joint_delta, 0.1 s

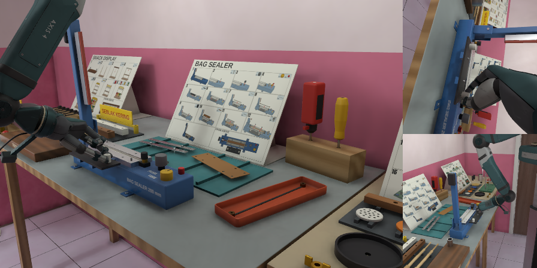R joints 51 98 118 -98 -60, 260 -283 885, -5 -77 -64, 99 -12 7, 4, tips 14 33 124, 16 59 125, 6 45 66. Torso joints 934. Base. Camera -499 -459 1138, 96 -5 -26, -6 -100 -1

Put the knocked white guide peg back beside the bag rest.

R500501499500500496t500503499i500497499m500500500 B500500500
